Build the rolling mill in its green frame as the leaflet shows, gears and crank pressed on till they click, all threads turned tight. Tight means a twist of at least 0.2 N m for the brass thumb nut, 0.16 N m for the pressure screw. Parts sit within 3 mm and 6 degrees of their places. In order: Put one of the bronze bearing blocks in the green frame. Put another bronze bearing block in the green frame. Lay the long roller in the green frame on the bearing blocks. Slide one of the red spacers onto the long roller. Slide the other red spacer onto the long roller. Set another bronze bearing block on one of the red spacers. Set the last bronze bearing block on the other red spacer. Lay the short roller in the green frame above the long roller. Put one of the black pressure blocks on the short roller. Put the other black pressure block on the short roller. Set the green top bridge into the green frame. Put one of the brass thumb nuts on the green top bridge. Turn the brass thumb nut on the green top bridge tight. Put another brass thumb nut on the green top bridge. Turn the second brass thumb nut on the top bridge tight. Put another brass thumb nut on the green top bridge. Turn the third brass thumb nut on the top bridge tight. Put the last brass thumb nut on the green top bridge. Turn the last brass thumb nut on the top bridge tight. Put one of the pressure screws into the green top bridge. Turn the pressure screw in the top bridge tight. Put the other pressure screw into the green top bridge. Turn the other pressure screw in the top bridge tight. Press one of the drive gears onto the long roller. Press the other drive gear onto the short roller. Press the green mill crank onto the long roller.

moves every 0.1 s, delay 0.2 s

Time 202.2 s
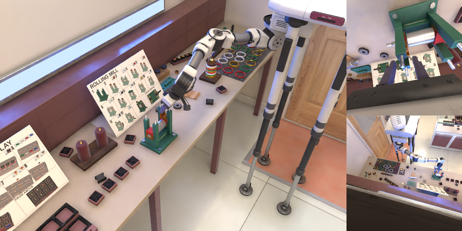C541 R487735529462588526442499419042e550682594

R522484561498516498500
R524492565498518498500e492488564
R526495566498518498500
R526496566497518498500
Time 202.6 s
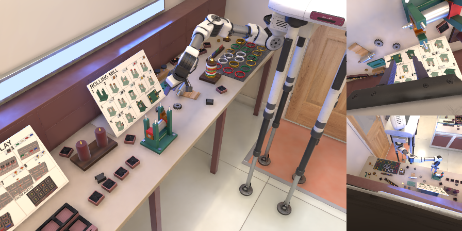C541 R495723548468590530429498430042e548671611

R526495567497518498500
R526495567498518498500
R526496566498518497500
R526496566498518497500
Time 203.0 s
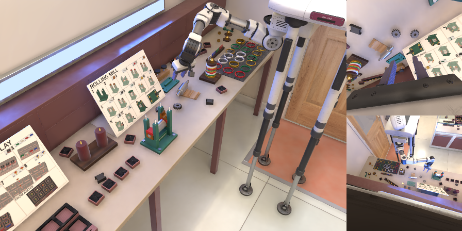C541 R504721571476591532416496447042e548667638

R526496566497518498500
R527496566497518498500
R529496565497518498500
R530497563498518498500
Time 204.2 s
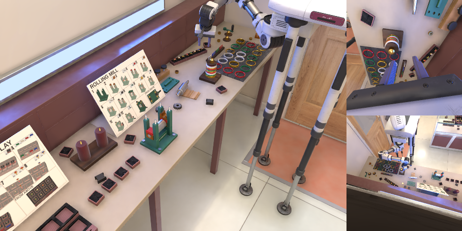C541 R546718651503596528402497521042e597664703

R539501557498518500500e578498511
R539500557498517501500e578497503
R540500557498517501500e574505499
R539500557497517501500e568511495
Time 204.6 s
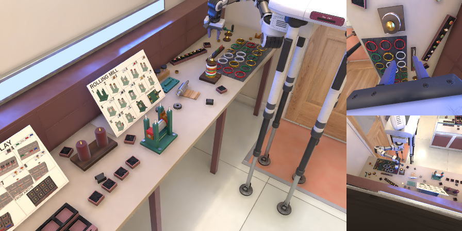C541 R562718674508597523411497545042e628667712

R538501557497518500500e564498486
R539501557498518501500e558495481
R540501556498517501500e550504483
R540503556498517501500
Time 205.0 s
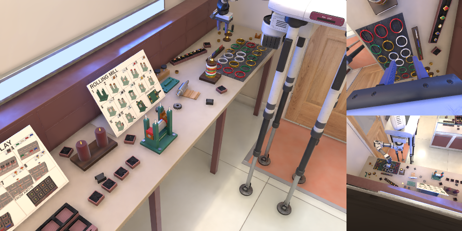C541 R579719697511598516425498566042e657668709

R540507555498518501500
R541512552498518502500
R543517549499517502500e531500481
R544521548499517502500e527498481
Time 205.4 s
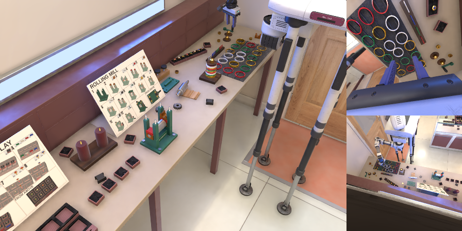C541 R596720720512599509444499583042e676671702

R545525546500518502500
R544528543500518503500
R544530542500517503500
R545530542500517502500
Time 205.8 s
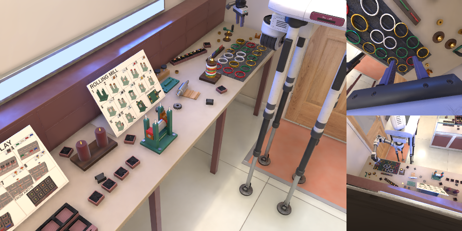C541 R614730739511599505466499594042e688674695

R545531542500517502500
R544530542500517503500
R544530542501517503500
R544530542501517503500
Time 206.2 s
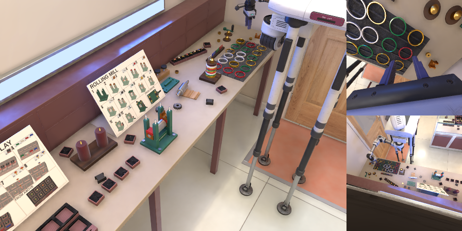C541 R633742756508600501490499600042e694682692

R544531543500517502500
R543531542500517502500
R540529540500516502500
R537526536500515502500
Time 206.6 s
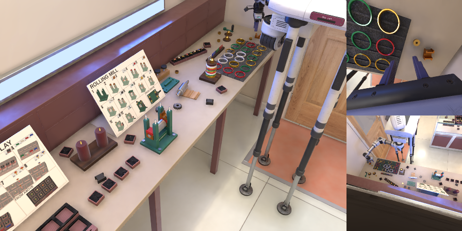C541 R652754773503600500515500599042e694690693

R527520529501511502500
R518514520501508501500
R509507511
hold
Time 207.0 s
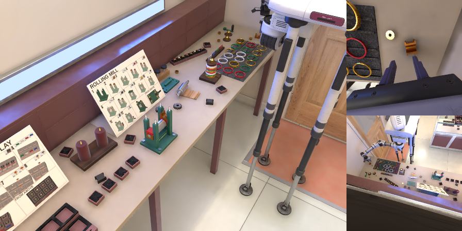C541 R666764786500600499533501594042e689698698

hold
hold
hold
R493508507500501500500
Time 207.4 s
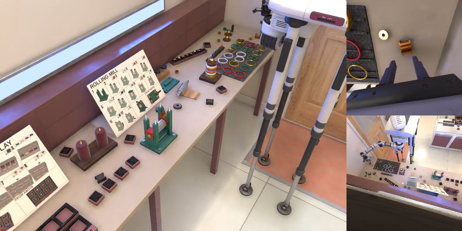C541 R668765788500600500535500594042e687699700

R488516513
R488523511
R495523505
R499522501
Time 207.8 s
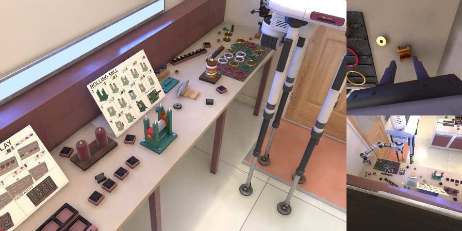C541 R666768790500600500536500593042e683701702

R499520501
R500514500
hold
hold
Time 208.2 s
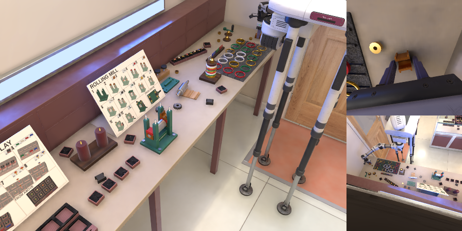C541 R664778792500600499536501593042e680705704

hold
R500500500501500500460
R500500500500500500460
R500500500500500500460
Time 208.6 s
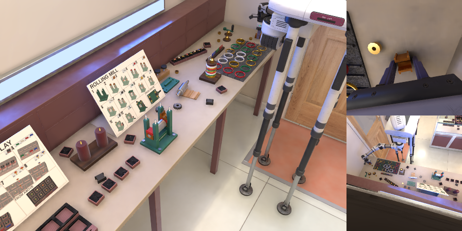C541 R664778792500600500536500593042e680706704

R499500500500500500461
hold
hold
hold
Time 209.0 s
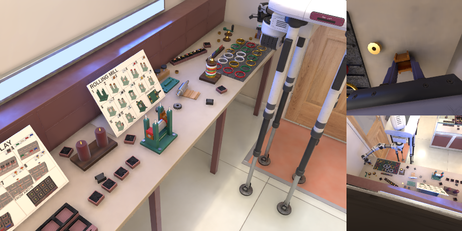C541 R664778792500600500536500593031e680706704

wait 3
R500486501
R499472499
R493463493500501500500
R483465484500502500500
R468472473500504500500
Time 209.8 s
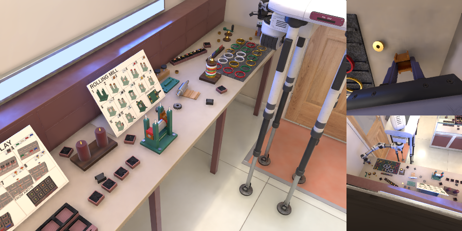C541 R664771791500600500536500593031e681703703

R457479461500505501500e522491485
R451484455500506501500
R450484454500506501500
R449485454499506500500
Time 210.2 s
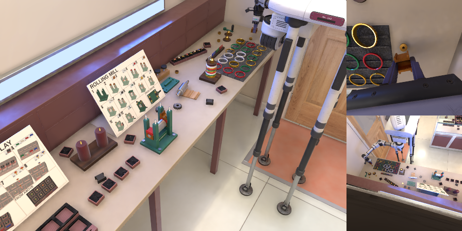C541 R650761779500600501541499591031e689697698

R449485453499506500500
R449485453499507500500
R449484454500507501500
R448484454500506501500
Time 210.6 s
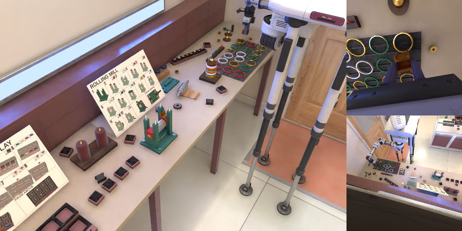C541 R629755760501600501549499587031e692693695

R448485454499506501500
R448485454499506500500
R448485454499506500500
R449484453500506501500
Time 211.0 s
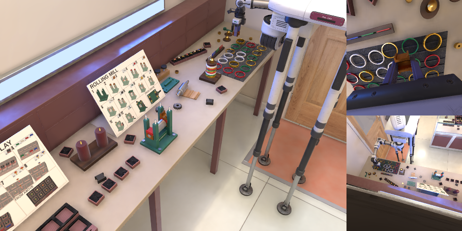C541 R611750744500600501556499583031e689688698

R449485453500506501500
R449485454500506501500
R449485454499506500500e456491519
R449484454499506500500
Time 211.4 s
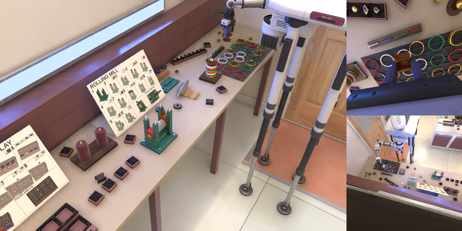C541 R587743722500600501564500577031e678682704

R450485454500506500500
R450485454500506501500
R450485453500506501500
R449485454500506500500
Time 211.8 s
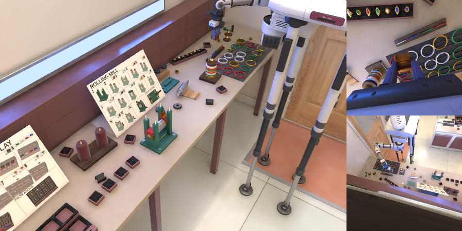C541 R566737704500600500570499571031e659677712

R449485454500506500500
R450485454499506501500
R450485454499506501500
R450485454500506500500
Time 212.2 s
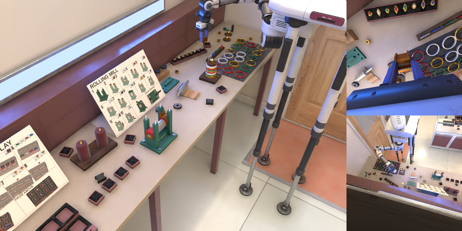C541 R547732687501600501576499566031e634671714

R450486454500506500500
R453486456500506501500e443496479
R458487461500505501500e448510482
R467490470500504501500e459512485
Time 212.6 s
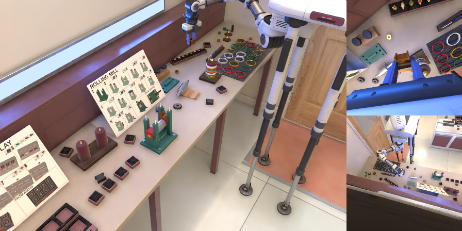C541 R524725666500600500582500558031e608665708

R477494479500503500500
R488496489
hold
hold
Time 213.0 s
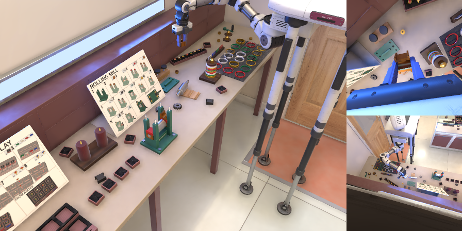C541 R512722656500600500584500553031e590668702

hold
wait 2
B500503502
B499507505
B499512508
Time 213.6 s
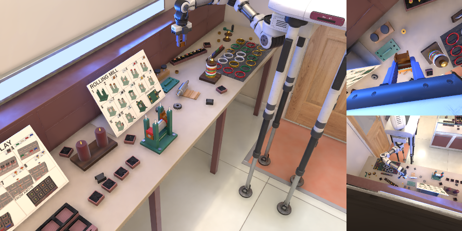C541 R511721655500600500585500553031e589668701

B498517511
B498522515
B497526518
B497530521
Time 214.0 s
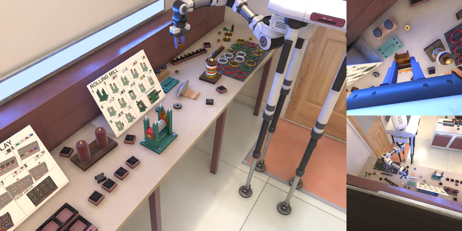C541 R508721649500600500584500555031e584668695

B496534523
B496537525
B495540527
B495542529
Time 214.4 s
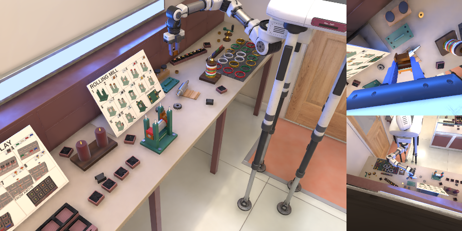C541 R499721627500600500580500560031e573668679

B495544530
B495545531
B494546531
B494545531
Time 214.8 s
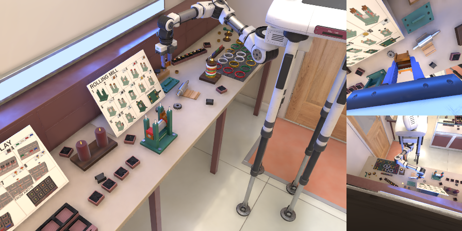C541 R490721601500600500576500565031e558668654

B495545531
B495543530
B495542529
B495540527
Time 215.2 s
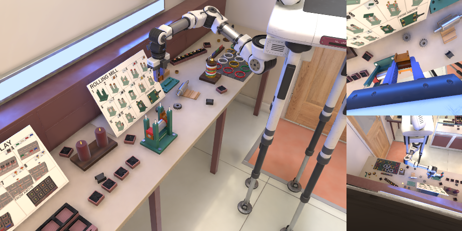C541 R481721567500600500570500572031e544668626

B496537525
B496533523
B497529521
B497526518
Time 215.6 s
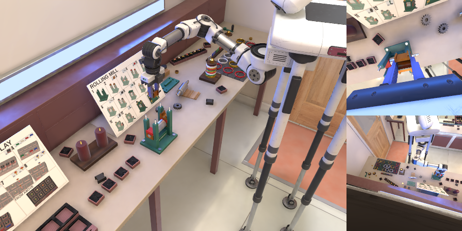C541 R475721532500600500563500578031e534668601

B498522514
B498517511
B499511508
B500506505
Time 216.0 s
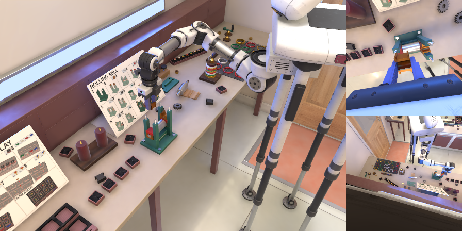C541 R473721511500600500559500581031e528668583

hold
hold
hold
hold
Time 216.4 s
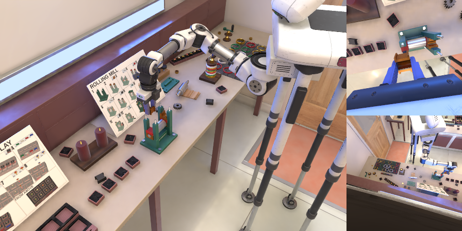C541 R472721505500600500557500582031e526668578

hold
hold
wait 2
R501508500
R501518500
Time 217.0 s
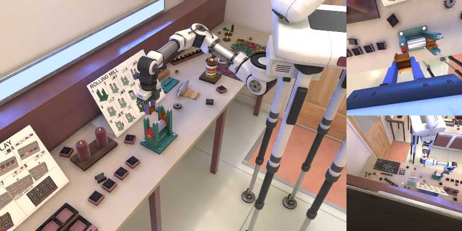C541 R473721505500600500557500582031e527668578

R501523500499501500500
R501523499
R502522499
R501519499500501500500
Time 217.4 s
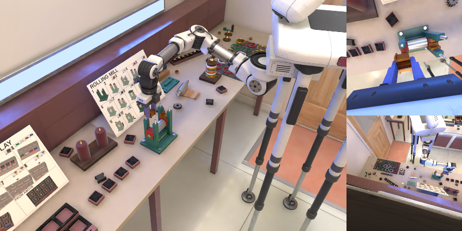C541 R473727505500600500558500582031e526671579

R501514500
R500508500
R500506500
R500505500
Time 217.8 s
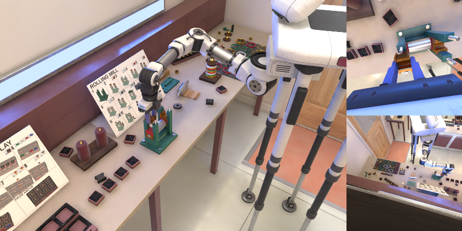C541 R473735505500600500559500581031e525674580

hold
hold
hold
hold
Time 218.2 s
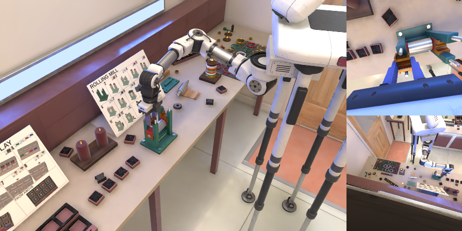C541 R473738505500600500559500581031e525675580

hold
R500509500
R500520500
R500526500499499500500
R501524500
R501518499
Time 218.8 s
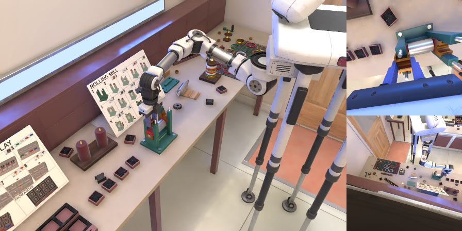C541 R473741505500600500559500581031e525677580

R501511499
hold
hold
hold
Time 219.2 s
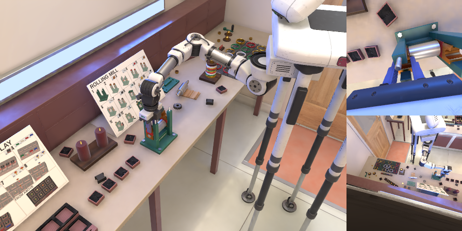C541 R473749505500600499558501581031e524681580

R501500499500500499511
hold
hold
hold
hold
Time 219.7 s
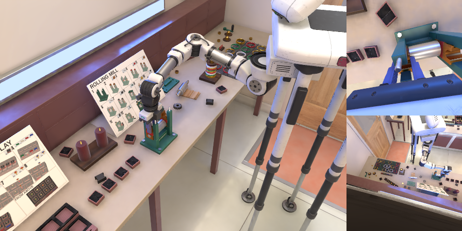C541 R473750505500600499558501581031e524681580

R500500500
hold
hold
hold
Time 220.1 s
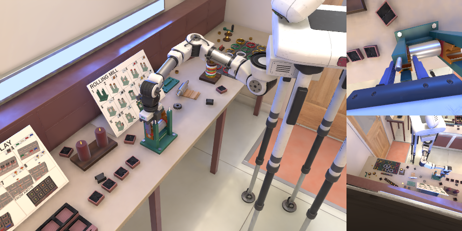C541 R473750505501600499558501581042e524681580

hold
hold
R500500501
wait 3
R500487500
R500473500
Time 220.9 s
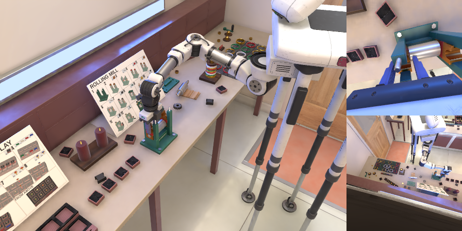C541 R473750505501600499558501581042e524681580

R499456500500500501500
R501448504500499501513
R507452520500493500500e516481513
R513463538500485500500e526490527
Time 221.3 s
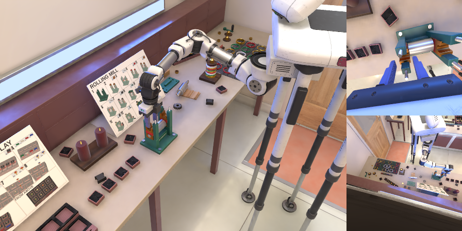C541 R473737505500600499558501581042e525676580

R517475552500480500500e534497536
R520483559501477500500e540501539
R522489561501476499500e542506538
R522492561500476499500e544510536
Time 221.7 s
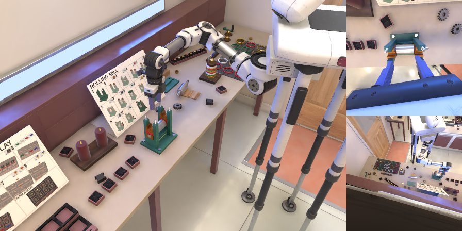C541 R479723521499600499539501592055e535670590

R521494561500476500500e545511532
R521496562501476500500e546513529
R522498562501476500500e549508525
R522500562501476499500e551500520
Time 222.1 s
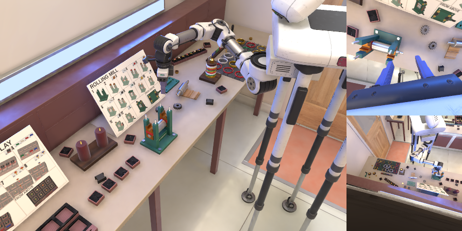C541 R488719546499600499506501600055e554674604

R521505561500475499500e549504517
R521512560500474500500
R520521558500474500500
R519528555501474500500
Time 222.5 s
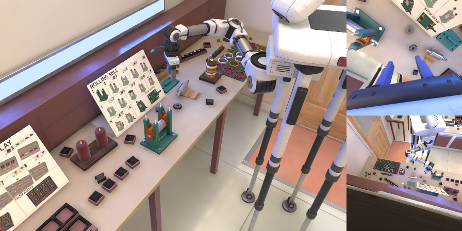C541 R497720572500600499471501596055e574676613

R518536550501474500500
R516542546501475500500
R515546543501476500500
R514547541500476500500
